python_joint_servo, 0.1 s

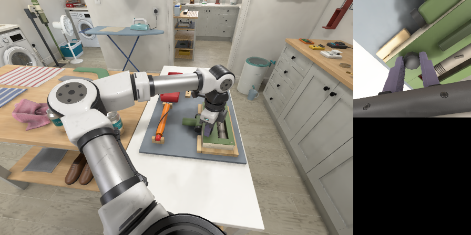R joints -52 109 84 117 71 86 -130, 655 -71 80, 0 0 -100, 90 -44 0, 25. Torso joints 617. Base. Camera 252 10 514, 73 9 -68, 12 -99 0
arm.servo_j([-0.901, 1.894, 1.474, 2.048, 1.236, 1.505, -2.261])
arm.gripper.move(0.025)
torso.move(0.617)
base.move(0.000, 0.000, 0.000)

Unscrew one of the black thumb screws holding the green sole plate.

arm.servo_j([-0.905, 1.929, 1.495, 2.048, 1.215, 1.469, -2.746])
arm.gripper.move(0.000)
